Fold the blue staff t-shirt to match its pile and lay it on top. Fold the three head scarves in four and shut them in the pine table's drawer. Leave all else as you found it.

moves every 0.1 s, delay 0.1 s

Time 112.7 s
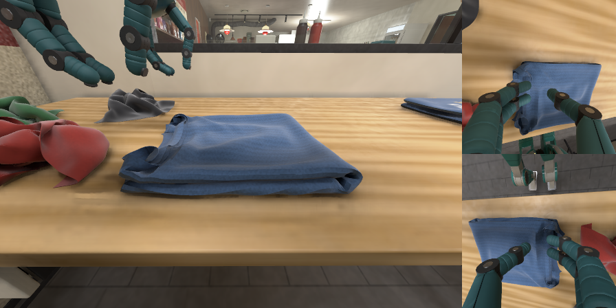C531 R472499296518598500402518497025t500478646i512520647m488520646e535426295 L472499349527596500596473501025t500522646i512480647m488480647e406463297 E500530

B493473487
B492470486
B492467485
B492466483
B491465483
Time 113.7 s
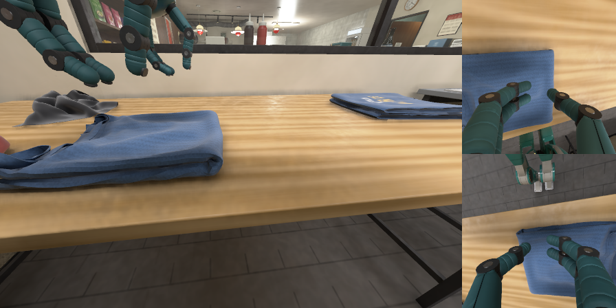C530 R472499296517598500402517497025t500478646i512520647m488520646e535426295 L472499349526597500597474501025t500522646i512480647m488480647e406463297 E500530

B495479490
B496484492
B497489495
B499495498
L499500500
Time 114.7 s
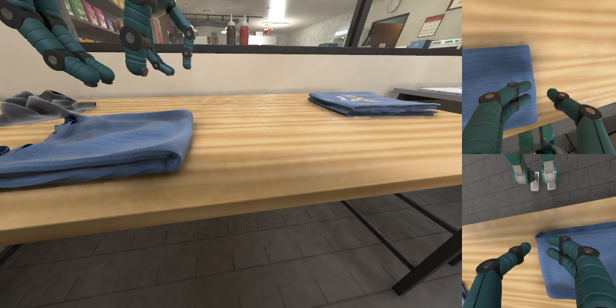C531 R472499296518598500402518497025t500478646i512520647m488520646e535426295 L472499349526596500596474501025t500522646i512480647m488480647e406463297 E500530

R505501504502499505500t500490500i500511500m500511500 L503501504503499506500t500510500i500489500m500490500
R510502507503498509500 L507501506505498509500i500491500
R513503509504498511500 L508503507506497513500t500504500
R513504510505498512500 L509505508507497515500m500498500
R512506510505497513500 L508506508507497515500
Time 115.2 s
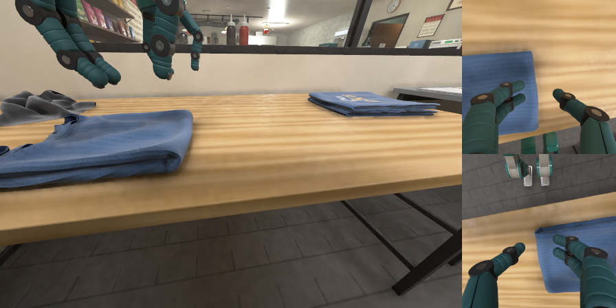C531 R475500299506600505400506496045t500469646i512530647m488530646e545425297 L474500351513599507599487503044t500531646i512469647m488470647e412460299 E500530

R511508509505497513500 L507507508507498515500
R511510509505498513500 L506509507508498515500
R510510508505498512500e532506502 L506510506508497515500
R509511507504497512500e531507501 L506511505507497514500
R507512507504497513500e529511501 L505512505507497514500
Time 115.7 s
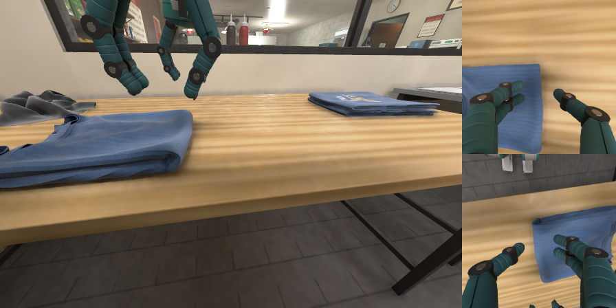C531 R481504304481597514402482490046t500468646i512531647m488531646e564428299 L477504356484596521599515508046t500532646i512469647m488469647e424457303 E500530

R506513507505498513500e527514501 L504513505507498515500
R505513506505499513500e527516501 L504514504507499515500
R505513505504500514500e525519500 L504514504507500515500
R504517505504502514500e525523500 L503517503506502515500e524499502
R504521505503503515500 L502521502504503515500e524501501
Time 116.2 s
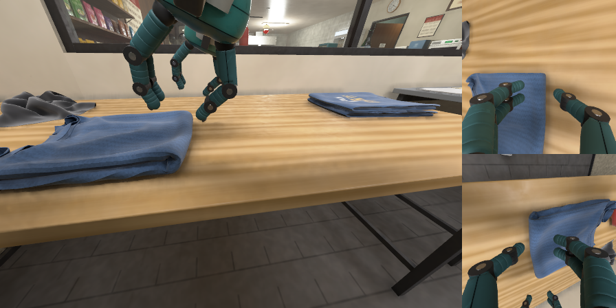C530 R483511308457588522410460485046t500468646i512531647m488531646e580436300 L478511359457584532590540515046t500532646i512469647m488469647e437459305 E500530

R502521504503503516500 L502521503504504515500
R502524503503503515500 L501525502504504515500
R501519503503502511500 L501519501504503512500
R500512502502502508500 L501512500503503507500
R500506500 L500506500501502503500
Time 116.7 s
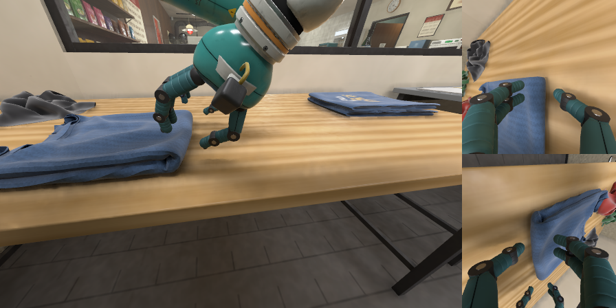C531 R484523310437573528422438486046t500468646i512531647m488531646e592456300 L479522360438567541577562514046t500532646i512469647m488469647e449463305 E500530

hold
hold
hold
R500501501 L500502499
R499503501 L499504499
R498505500 L498506500500499500500
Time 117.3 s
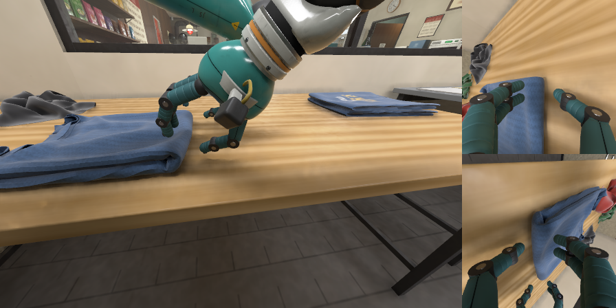C531 R485524310435570530425436487046t500468646i512531647m488531646e594460299 L479524360437565543576564513046t500532646i512469647m488469647e450464305 E500530

R498506501 L497507500
R497506501 L497507499
R496506500 L496506498
R495505500 L495505498
R494503500 L494503499
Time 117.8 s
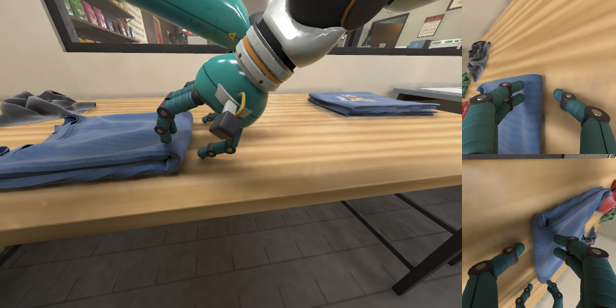C531 R483527311435570530424436487046t500468646i512531647m488531646e592463300 L477528360437565542575564514046t500532646i512469647m488469647e450466305 E500530

R493501500 L492503499
R492501500 L491502498t500502500
R492501500t500499500 L491502498
R492500499 L491502499
R492500498500499500500 L490502499t500503501
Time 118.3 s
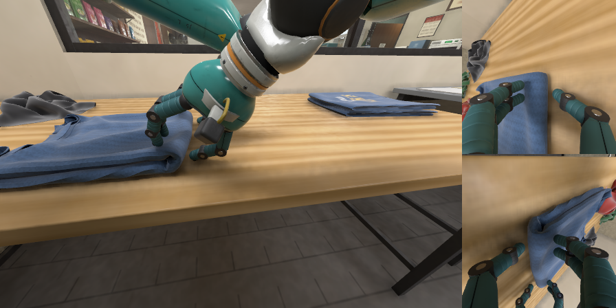C530 R479528311435570530424436487045t500469645i512531647m488531646e588465301 L474528359437565543576564514044t500530645i512469647m488469647e446466306 E500530

R492501499 L491502498t500504501
R492501499e492500503 L491502498
R492500499t500498500e491500503 L491502499t500504501
R492501499e492503502 L490502499
R492501499e492502502 L490502499t500505501
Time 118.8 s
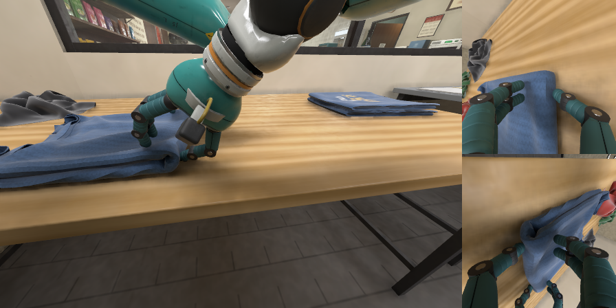C530 R475528310435570529424436486045t500469645i512531647m488531646e584465303 L469528358437565543576564514044t500531645i512469647m488469647e441465306 E500530

R494501498 L492502499
R496501499t500498501 L495503499
hold
hold
Lt500505501
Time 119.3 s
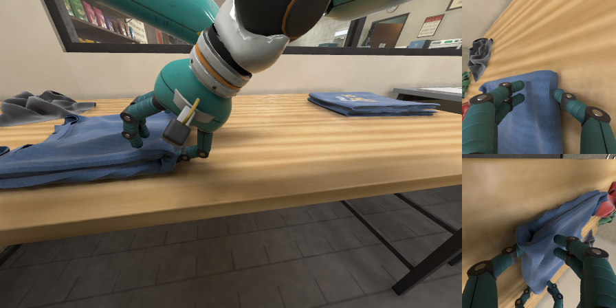C530 R472528309435570529424436486046t500468645i512531647m488531646e581466304 L467528358437565543576564514045t500532645i512469647m488469647e438464306 E500530

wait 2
R500501501501501499500t500504500i500495500m500495500 L498504500t500497501i500506500m500505500
R501502501501501498500t500505500 L499505500498500499500t500496500
R501502501501500497500t500505500i500495500 L499505500499500498500t500495500i500506500m500505500
R501502500501500497500t500505500i500495500m500495500 L499504501500500498500t500495500i500506500m500505500
R501502500501500497500t500505500i500495500 L500504500500500497500i500506500m500505500
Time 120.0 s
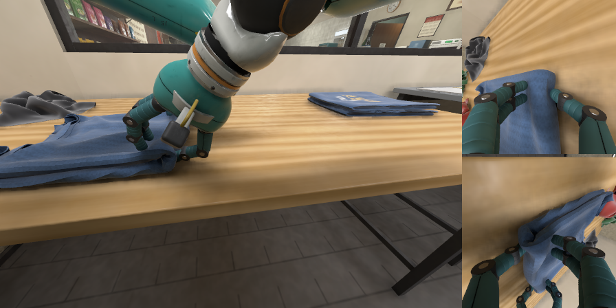C531 R473529309438572531422439486036t500473645i512526647m488526646e580465304 L467529358439567543577562514034t500526645i512475647m488474647e438465306 E500530

R501502500500500497500t500505500i500495500m500495500 L500503500500500497500t500496501i500506500m500505500
R501502501500500497500t500505500i500495500m500496500 L501503500500500497500t500497501i500506500m500505500
R502502501500500497500t500505500i500495500m500496500 L501503500500500497500t500496501i500506500m500505500
R502502501501500496500t500505500i500495500m500496500 L500503500501500497500t500496501i500506500m500505500
R501502500501500496500t500505500i500494500m500496500 L500503500501500497500t500495500i500506500m500506500
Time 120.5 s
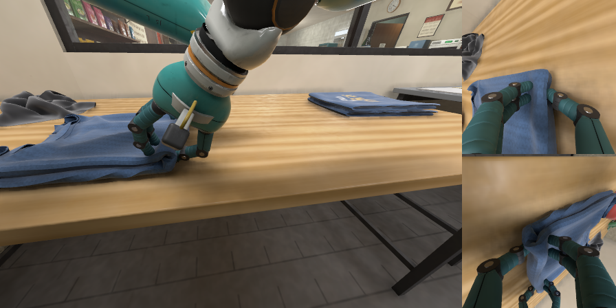C531 R474530309442575531419444485023t500480646i512520647m488520646e578463304 L467530358443570543581557514019t500518645i512483647m488480647e436465305 E500530

R500502500500500497500t500505500i500494500m500496500 L501503501500500497500t500495500i500506500m500506500
R501502501500500497500t500505500i500494499m500495500 L501503501500499497500t500495500i500507499m500507499
R502502500501500497500t500506500i500493499m500495500 L501503501500500497500t500495500i500507499m500508499
R502502500501500497500t500506499i500493499m500495500 L501503500500500497500t500495500i500508499m500503499
R501502500500500498500t500507499i500493499m500495500 L501503500t500500499i500508499
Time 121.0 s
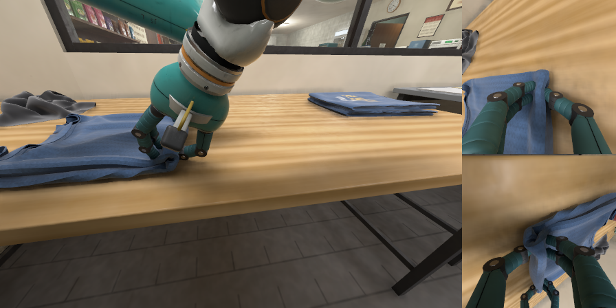C530 R474531309447578533416449484012t500486646i512516648m488515647e575461305 L468531358447573544584552515009t500512646i512488648m488484648e434465305 E500530

Rt500507499i500497499m500495500 L501503500500500499500t500498499i500505498m500505498
Rt500502499m500494499 Lt500486493i500514493m500515494
Rm500493499 Lt500474486i500523487m500525489
Rm500493499 Lt500467479i500529483m500530485
Rm500493499 L500501500i500528484
